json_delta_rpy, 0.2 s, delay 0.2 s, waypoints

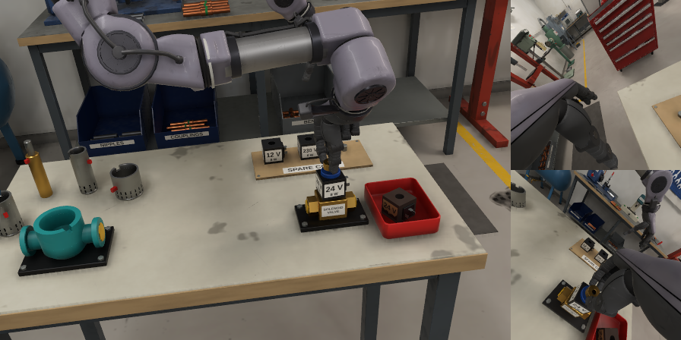R 468 -340 123, 0 -1 -100, 12 99 -1, 17, tips 15 29 124, 22 62 126, 5 61 125, -12 43 56, -28 40 51. L 623 1 134, 0 0 -100, -100 0 0, 96, tips 15 12 123, 26 -105 124, 5 -106 125, -16 -106 122, -40 -102 103. Camera 156 -1024 589, 21 82 -54, 95 -30 -8

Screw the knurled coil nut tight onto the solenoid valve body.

{"right": {"position": {"x": -0.2, "y": 0.4, "z": -0.9}, "rotation": {"roll": 0.5, "pitch": -0.3, "yaw": -52.3}, "grip": 0.03, "thumb": {"thumb_x": 2.1, "thumb_y": 17.7, "thumb_z": -5.6}, "index": {"index_x": -1.0, "index_y": -9.2, "index_z": -2.8}, "middle": {"middle_x": 0.0, "middle_y": -5.4, "middle_z": -1.5}, "ring": {"ring_x": 0.2, "ring_y": -0.6, "ring_z": 0.1}, "little": {"little_x": 0.5, "little_y": -1.2, "little_z": 1.2}}, "left": {"position": {"x": -0.1, "y": 0.1, "z": 0.0}, "rotation": {"roll": 0.1, "pitch": 0.0, "yaw": -0.1}}}
